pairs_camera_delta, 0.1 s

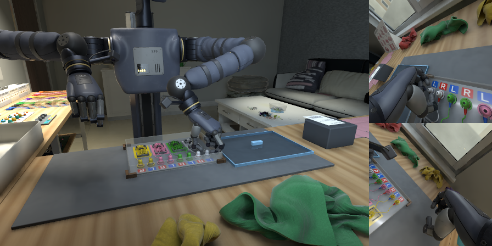R -223 9 573, 2 95 30, 53 25 -81, 11, tips 18 28 107, 17 66 108, 6 43 74, -10 40 66, -21 39 60. L 68 95 691, 2 95 31, -87 -14 48, 12, tips 17 -28 107, 17 -66 107, 7 -43 74, -10 -40 66, -21 -39 60. Base. Camera 324, -2 -95 -30

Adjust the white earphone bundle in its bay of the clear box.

R: position x=+1 y=+0 z=+0 grip=-1 thumb thumb_x=+0 thumb_y=+0 thumb_z=+0 index index_x=-1 index_y=+0 index_z=+0 middle middle_x=+0 middle_y=+0 middle_z=-1 ring ring_x=+0 ring_y=+0 ring_z=+0 little little_x=+0 little_y=+0 little_z=+0 | L: position x=+0 y=-20 z=-6 rotation rx=+0.0 ry=-0.2 rz=+0.1 grip=+2 thumb thumb_x=+0 thumb_y=+0 thumb_z=+0 index index_x=-1 index_y=-2 index_z=+1 middle middle_x=+0 middle_y=+0 middle_z=+0 ring ring_x=+0 ring_y=+0 ring_z=+0 little little_x=+0 little_y=+0 little_z=-1 | base forward=+0 left=+0 turn_left=+0.0
